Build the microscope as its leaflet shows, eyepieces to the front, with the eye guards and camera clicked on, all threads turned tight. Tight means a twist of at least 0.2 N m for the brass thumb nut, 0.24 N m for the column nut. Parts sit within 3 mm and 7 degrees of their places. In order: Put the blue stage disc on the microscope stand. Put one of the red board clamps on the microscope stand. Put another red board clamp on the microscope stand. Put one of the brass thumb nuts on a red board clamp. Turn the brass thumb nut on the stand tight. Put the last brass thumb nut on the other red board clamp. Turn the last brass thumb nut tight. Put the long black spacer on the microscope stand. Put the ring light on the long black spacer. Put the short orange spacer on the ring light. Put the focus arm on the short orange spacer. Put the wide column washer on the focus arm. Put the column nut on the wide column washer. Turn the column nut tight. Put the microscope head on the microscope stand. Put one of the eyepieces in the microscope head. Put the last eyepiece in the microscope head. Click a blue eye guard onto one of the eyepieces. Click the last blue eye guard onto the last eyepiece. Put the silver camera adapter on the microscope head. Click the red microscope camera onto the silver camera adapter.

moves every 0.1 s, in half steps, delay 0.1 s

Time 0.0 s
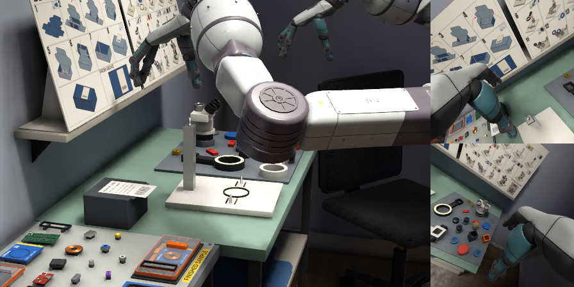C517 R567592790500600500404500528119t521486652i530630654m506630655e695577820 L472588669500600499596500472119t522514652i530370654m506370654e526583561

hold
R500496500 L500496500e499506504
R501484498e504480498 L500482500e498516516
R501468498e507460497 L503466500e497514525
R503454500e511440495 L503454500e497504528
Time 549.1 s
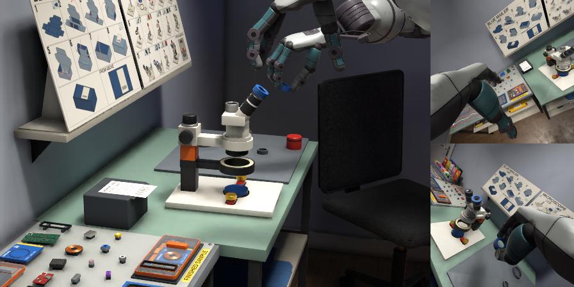C517 R544596710461592498410462478028t521531653i534580655m508578654e656568815 L538557567500600500598499478119t522514652i530370654m506370654e632552484

R475450374502520518500e334524412
R474456372503518517500e334518395
R471462373503518517500e338512379
R470470375502516514500e352504371
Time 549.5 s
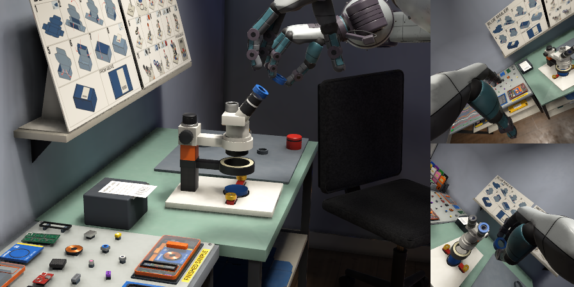C517 R539585685450586504414450490028t521531653i534580655m508578654e623573798 L538557567501600500598499478119t522514652i530370654m506370654e632552484

R469478379503514512500e370500369
R467492395504510508500e399502383
R469508413504506505500e429506404
R471526447500504503500e462514443
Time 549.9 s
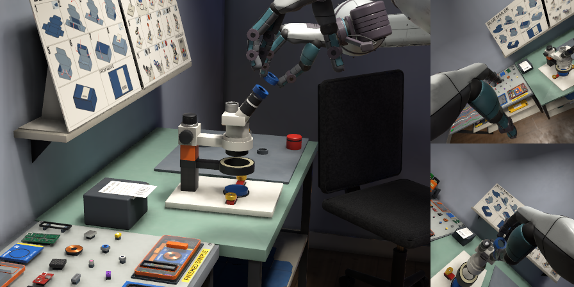C517 R532582662444582510417444497028t521531653i534580655m508578654e597574773 L537557567501600500598499479119t522514652i530370654m506370654e631552484

R475536477
R484528498
R493514503i498486495
hold
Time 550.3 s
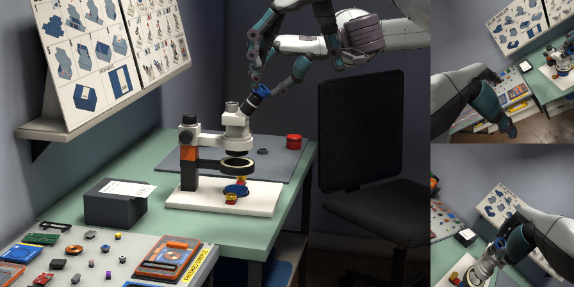C517 R528587657444582511417444498028t521531653i534580655m508578654e592577765 L537557567500600500598499478119t522514652i530370654m506370654e632552484

hold
hold
R499504502
R495508504
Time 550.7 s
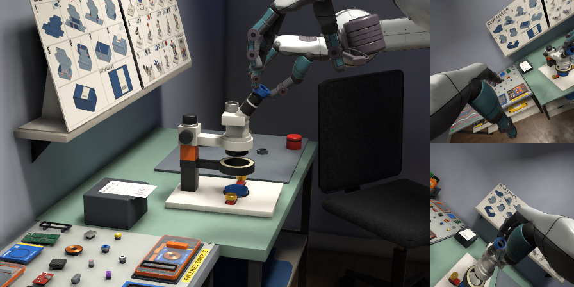C517 R528587657444582511418443498028t521531653i534580654m508578654e592577765 L538557567500600500598500478119t522514652i530370654m506370654e632552484

R495510504
R493510503
R494510501502500501500
R493510500
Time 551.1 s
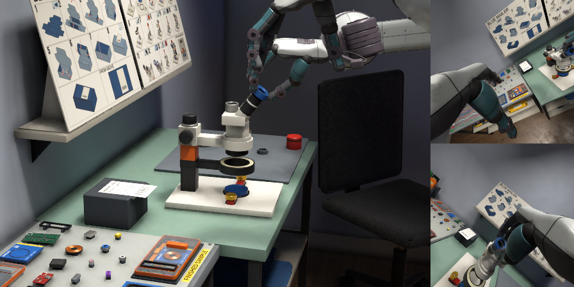C517 R527589657444582511418444498028t521531653i534580654m508578654e593578765 L538557567500600500598500478119t522514652i530370654m506370654e632552484

R494508501
hold
R499504502
hold
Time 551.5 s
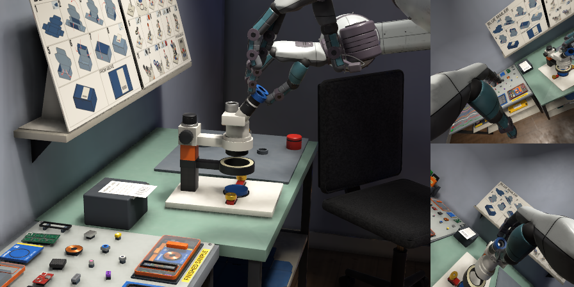C517 R526590658443581512418443497027t521531653i534580654m508578654e593579765 L538557567500600500598500478119t522514652i530370654m506370654e632552484

hold
Rt503524494i498486496m500491497
Rt502512498i499493499m500496499
Rt500500499i499500500m500499500
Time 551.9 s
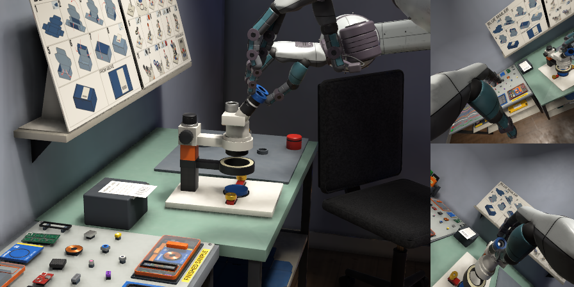C517 R526591658443581512418443497028t521530653i534580655m508578654e593579765 L538557567500600500598500478119t522514652i530370654m506370654e632552484

Rt500499500i499500500m500500499
Ri500501499m500501499
Rt500501500
Rt500499500i500502500m500502500
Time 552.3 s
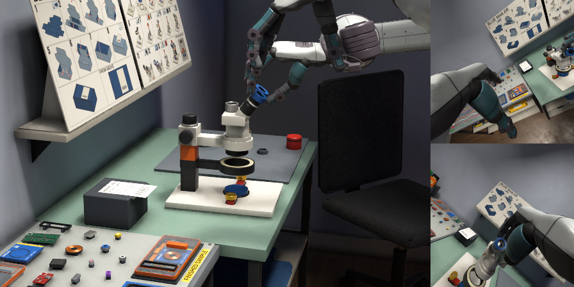C517 R526591658443581512418443497032t520528653i534581654m508579654e593579765 L538557567500600500598500478119t522514652i530370654m506370654e632552484

Rt500496500i500506500m500506500
Rt501492500i500511500m500513500
Rt501495500i500509500
Rt501499500m501506500
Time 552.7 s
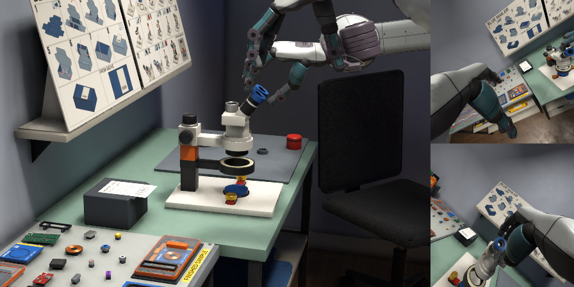C517 R526591658443581512418443497046t521523653i534590654m508589654e593579765 L538557567500600500598500478119t522514652i530370654m506370654e632552484

Ri499501500
hold
Rt500501500
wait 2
R501498498
R501496498
R503494500
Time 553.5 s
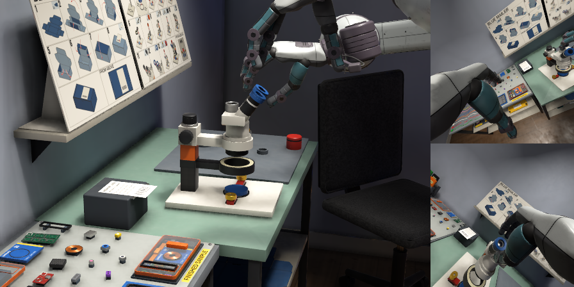C517 R526591658443581512418443497048t521523653i533593654m509592654e593579765 L538557567500600500598500478119t522514652i530370654m506370654e632552484

R506492499
R508488499e497488498
R511486498
R511484498
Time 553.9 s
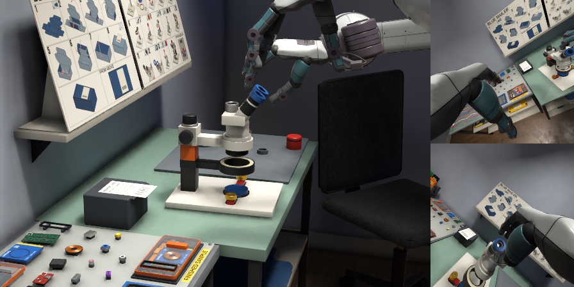C517 R527589657443581512418443497048t521524653i533593654m509592654e593578765 L538557567500600500598500478119t522514652i530370654m506370654e632552484

R518494498500502493500
R530506497500502483500
R534516497499502477500
R531516498498502479500e496502492
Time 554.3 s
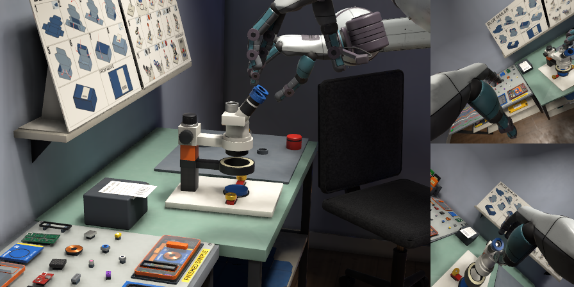C517 R531588657447584512415447498048t521524653i533593654m509592654e592577764 L538557567500600500598500478119t522514652i530370654m506370654e632552484

R518516498499502487500e496498492
R503516500500502493500
R490520503
R485522504
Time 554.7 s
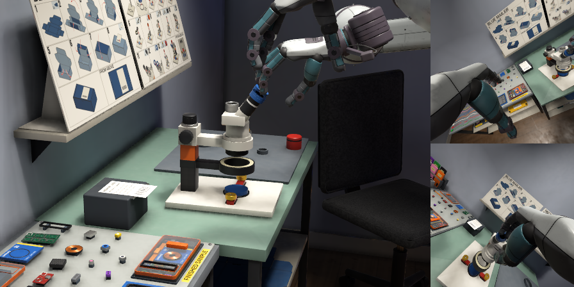C517 R535591657456589512410456499048t521524653i533593654m509592654e591578763 L538557567500600500598500478119t522514652i530370654m506370654e632552484

R484524506m500500501
R481532506i501502501
R480532508
Rm500503502
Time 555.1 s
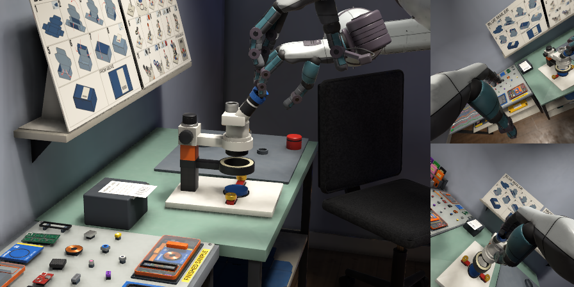C517 R534592657455588511411455499046t521524653i533590654m509590653e592580763 L539556567500600500598500478119t522514652i530370654m506370654e632552484

R486526505i501504502
R492516504i501505502
R499506502m499504502
R504494501i501504501e494488495
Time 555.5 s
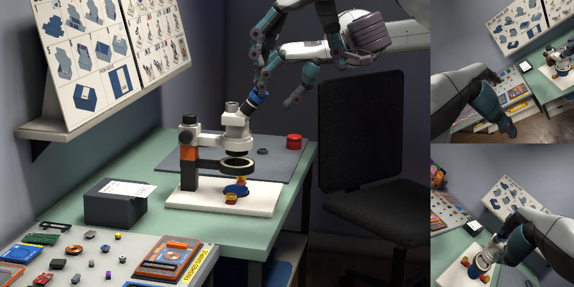C517 R534592656454588511411454499047t521524653i534591655m509592654e592580764 L538556567500600500598500478119t522514652i530370654m506370654e632552484

R507490500
hold
Ri499499499m500499499
R501498498500500500500i499498499m501498499
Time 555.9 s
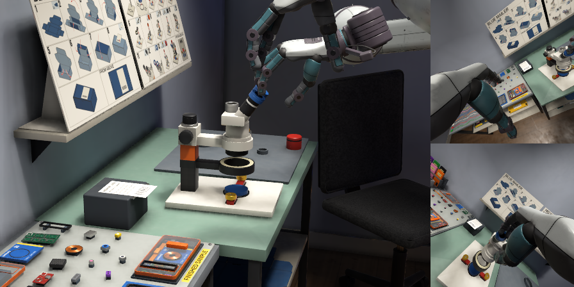C517 R535591657457589512410456500050t521524653i534595656m508594656e591578763 L537557567501600500598499478119t522514652i530370654m506370654e632552484

hold
Ri500499500
hold
hold
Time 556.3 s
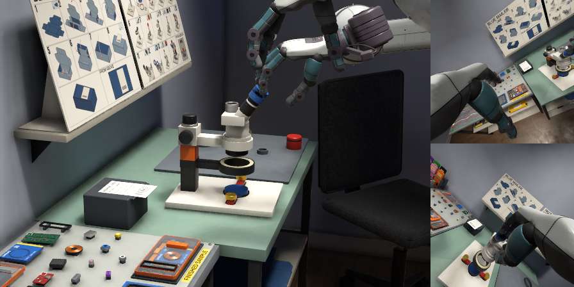C517 R535591656457589512410456499048t521524653i534592655m509593655e591578763 L537557567500600500598500478119t522514652i530370654m506370654e632552484

R503498500
R503496500
R508490503
R511484508
R517476524500498500500
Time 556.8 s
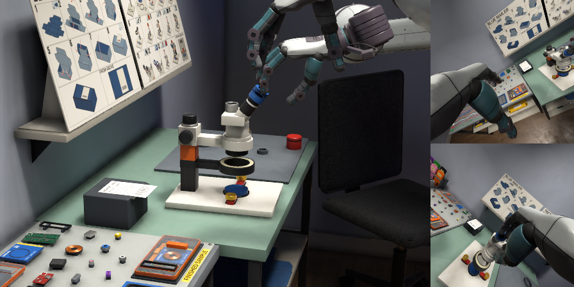C517 R536590657457589512410456499048t521524653i534592655m509593655e591578763 L538557567500600500598500478119t522514652i530370654m506370654e632552484

R522472545500492497500e533482553
R521476574499486494500e562482592
R517484599499480492500e594488619
R509502617498474489500e625524627
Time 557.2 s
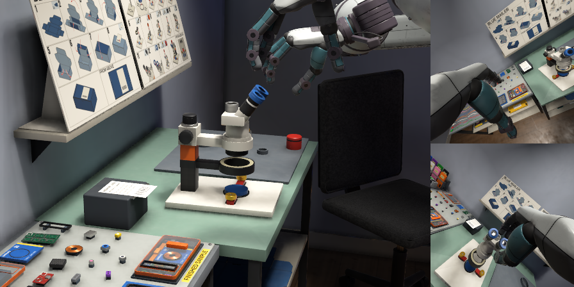C517 R540585665457590510410458495048t521524653i534592655m509593655e597575773 L537557567500600500598500478119t522514652i530370654m506370654e632552484

R500514626497470488500e648536626
R491530632498464486500e661520619
R483538633499460484500e661490609
R479546635500458483500
